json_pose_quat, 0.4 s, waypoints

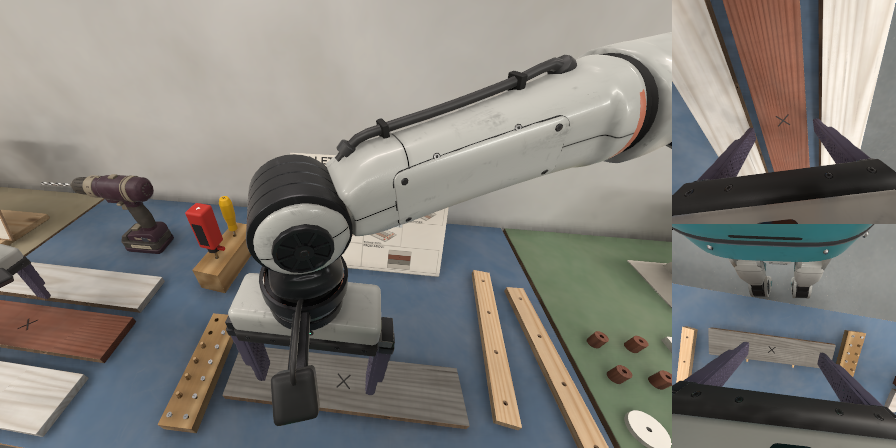R 294 26 211, 0 0 -100, 12 99 0, 128. L 470 691 52, 3 26 -97, -99 14 0, 107. Base. Head 0 40. Camera 155 0 576, 77 0 -64, 0 -100 0
{"right": {"position": [0.294, 0.026, 0.211], "rotation": [0.001, 0.058, 0.998, 0.002], "gripper": 0.128}, "left": {"position": [0.470, 0.691, 0.052], "rotation": [0.098, -0.651, 0.748, 0.088], "gripper": 0.107}, "base": [0.000, 0.000, 0.000], "head": [-0.001, 0.699]}

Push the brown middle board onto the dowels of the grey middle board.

{"left": {"position": [0.470, 0.687, 0.018], "rotation": [0.098, -0.655, 0.744, 0.086]}, "head": [-0.002, 0.699]}
